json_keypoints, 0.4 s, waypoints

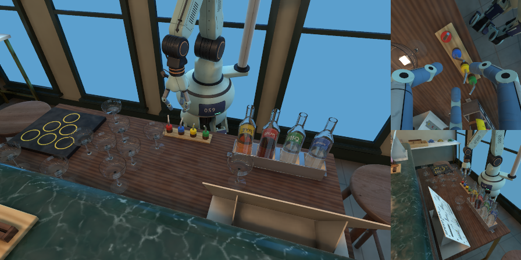R 230 -199 160, 0 -1 -100, -3 100 -1, 50, tips 0 -33 147, 28 16 147, -29 16 147. Base. Camera 1044 -298 714, -75 16 -64, 21 98 -1
{"arm": {"points": [229.5, -197.5, 280.0, 231.1, -233.6, 160.3, 228.9, -163.7, 159.6], "thumb": [0.0, -33.0, 146.8], "index": [28.4, 16.5, 146.6], "middle": [-28.7, 16.5, 146.6]}, "base": [0.0, 0.0, 0.000]}

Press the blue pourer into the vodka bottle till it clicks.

{"arm": {"points": [230.5, -196.3, 255.1, 231.9, -227.5, 135.4, 230.0, -167.1, 134.8], "thumb": [0.0, -27.0, 145.8], "index": [21.9, 13.0, 145.1], "middle": [-22.2, 13.0, 145.1]}, "base": [0.2, -0.2, 0.000]}
